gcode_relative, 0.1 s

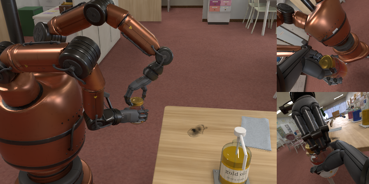R 449 16 72, 15 93 -34, 99 -16 0, 63, tips 12 1 105, 17 80 106, 2 74 106, -12 76 103. L 449 7 124, -3 0 -100, 91 42 -2, 50, tips 26 -11 104, 14 -74 105, 1 -72 105, -10 -67 103. Camera 635 -971 664, -16 88 -45, 99 16 -3

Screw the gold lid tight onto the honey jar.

T1 G91 G1 X0.0 Y0.0 Z0.0 A0.0 B0.0 C0.0 S48.7
T2 G91 G1 X0.0 Y0.0 Z0.0 A0.0 B0.0 C0.0 S55.8
T2 M100 (thumb) 0.2 2.0 -0.1
T2 M100 (index) -0.3 -1.9 0.0
T2 M100 (middle) 0.0 -2.3 0.1
T2 M100 (ring) -0.1 -2.4 0.0
